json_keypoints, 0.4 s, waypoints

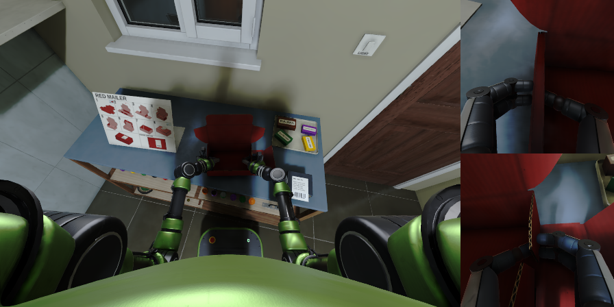R 552 -114 22, 83 15 -53, 13 -99 -8, 0, tips 0 -8 128, 12 7 131, -12 7 131. L 538 125 26, 70 -1 -71, 1 -100 2, 4, tips 0 9 124, 12 -12 128, -12 -12 128. Base. Camera 94 0 834, 50 1 -86, 1 -100 0
{"right": {"points": [452.2, -131.9, 85.9, 551.0, -103.6, 23.0, 553.6, -123.4, 21.4], "thumb": [0.0, -8.5, 128.2], "index": [11.5, 7.1, 130.8], "middle": [-11.5, 7.5, 130.6]}, "left": {"points": [453.7, 125.8, 111.8, 537.9, 112.4, 26.6, 537.7, 136.6, 26.0], "thumb": [0.0, 9.0, 124.0], "index": [11.5, -12.2, 127.9], "middle": [-11.5, -12.4, 127.9]}, "base": [0.0, 0.0, 0.000]}

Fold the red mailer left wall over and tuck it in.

{"right": {"points": [449.0, -131.0, 77.2, 549.7, -101.8, 18.1, 552.6, -121.6, 16.5], "thumb": [0.0, 4.1, 118.8], "index": [11.5, -4.6, 123.6], "middle": [-11.5, -4.1, 123.4]}, "left": {"points": [452.8, 127.0, 95.6, 537.7, 115.2, 11.0, 537.5, 135.2, 10.4], "thumb": [0.0, 1.7, 120.9], "index": [11.5, -4.2, 125.1], "middle": [-11.5, -4.4, 125.2]}}
